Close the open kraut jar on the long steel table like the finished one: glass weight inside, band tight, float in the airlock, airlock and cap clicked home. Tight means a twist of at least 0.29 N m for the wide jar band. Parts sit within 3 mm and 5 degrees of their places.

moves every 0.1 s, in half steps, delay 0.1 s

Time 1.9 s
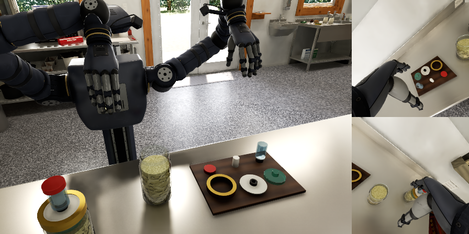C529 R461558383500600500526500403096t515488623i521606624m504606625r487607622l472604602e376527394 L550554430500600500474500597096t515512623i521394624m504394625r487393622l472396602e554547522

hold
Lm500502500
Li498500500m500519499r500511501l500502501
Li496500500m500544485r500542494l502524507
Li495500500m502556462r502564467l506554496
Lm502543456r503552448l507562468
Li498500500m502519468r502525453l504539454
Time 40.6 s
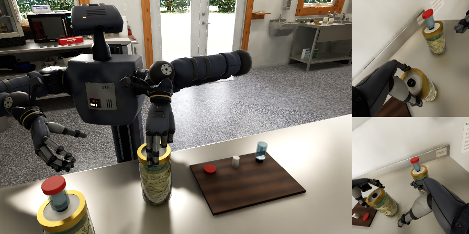C529 R432594379586551507507502400096t515488623i521606624m504606625r487607622l472604602e313581425 L484598379493600500508500600089t516506625i523401626m506403625r489457556l478458551e556555447

R541552509493512468500 L500510500502594501500
R542552514493514470500 L500510500502592501500
R543552516492516472500 L500510500502592501500
R546552519494520473500 L500510500503594499500e486480466
R549552522496524473500 L501510498503598499500
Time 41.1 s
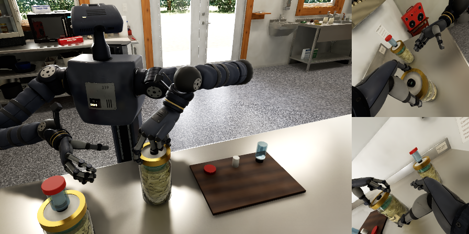C529 R443606382596527495496496400096t515488623i521606624m504606625r487607622l472604602e323616428 L483598379495600505576501565089t514506625i523401626m506403625r489457556l478458551e559564448

R551550525498528474500e597634570 L501510498502600501500
R553544526499530477500 L500510500502602501500
R549536522500528481500 L500510500503602499500
R541526517501524485500 L500510500501602498500
R530518512501518492500 L500510500501602498500
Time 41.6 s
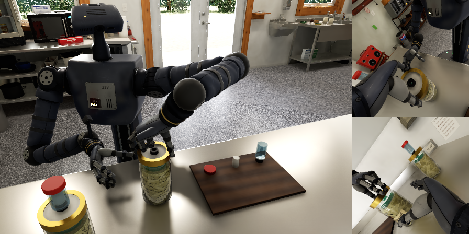C529 R458618388595503468468498405096t515488623i521606624m504606625r487607622l472604602e349650446 L484598380502600507595500469089t514506625i524401626m506403625r489457556l478458551e549554432

R520510509502510494500 L501510498503602499500
R511504504501506496500 L501510498503602499500
L500510500501602498500e438476450
L500510500500592500500e447476464
L501508498500576500500e455472477
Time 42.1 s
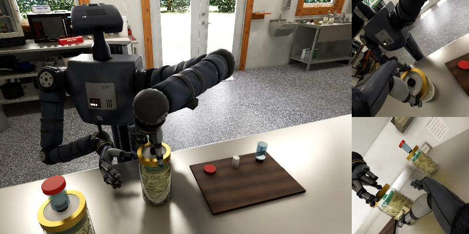C529 R461619389592500461461500408096t515488623i521606624m504606625r487607622l472604602e360656454 L484598380507600502531500405089t514506625i524401626m506403625r489457556l478458551e533547415

L501508498501552498500e468478488
L501508498501524498500
L501508498
hold
hold
hold
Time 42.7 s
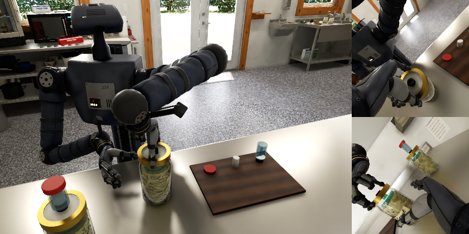C529 R461619389592500461461500408096t515488623i521606624m504606625r487607622l472604602e360656454 L484598380508600501500501400089t515506625i524401626m506403625r489457556l478458551e526543412

hold
R501502498
hold
R501502498
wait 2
L501504498
L501500498t501476502i498507501m501511500
Lt500492501i499502500m500504500
Lt500501500i500499500m500499500
Lt500502500i501498500m500498500
Lt500503500m500497500
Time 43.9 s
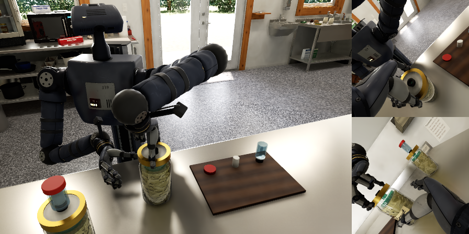C529 R461619389592500461461500408096t515488623i521606624m504606625r487607622l472604602e360656454 L484598380508600501500501400092t514508624i523400626m506402625r489457556l478458551e526543412

Lt500503499m500496500
hold
hold
hold
hold
Li500499500
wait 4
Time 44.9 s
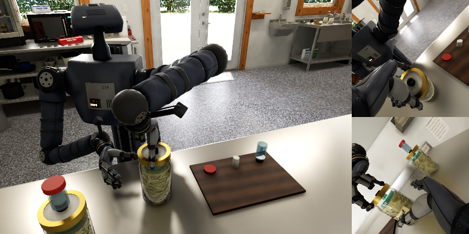C529 R461619389592500461461500408096t515488623i521606624m504606625r487607622l472604602e360656454 L484598380508600501500501400096t514512623i524398626m506397626r489457556l478458551e526543412

Li500501500
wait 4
L500500500500496500500
L501500498498474499500
L501500498498448499500
L501500498500422500500
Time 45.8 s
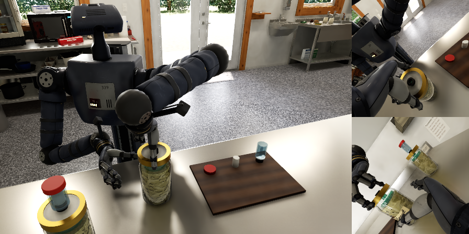C529 R461619389592500461461500408096t515488623i521606624m504606625r487607622l472604602e360656454 L484598379508600501514500401096t514512623i524398625m506397626r489457556l478458551e527543413

L503500499499406502500
L503500499499400502500
R500500500 L502500501500398500500i499501500
L502500501500396500500i499502500
L502500501500396500500
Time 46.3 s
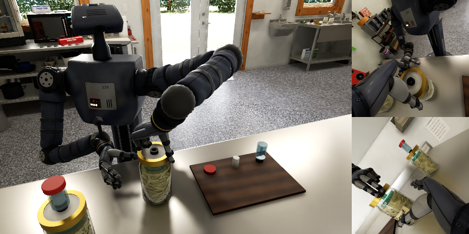C529 R461619389592500461461500408096t515488623i521606624m504606625r487607622l472604602e360656454 L484599379504600507587500450096t514512623i524398625m506397625r489457556l478458551e541546425

L501500503500398500500i499504501
L501500503500398500500i499507501
R505500497 L500500500498400499500i498509502
R510500495 L500500500498404499500i498511502
R520500492e517496487 L500498500500408500500i498511502e516502554
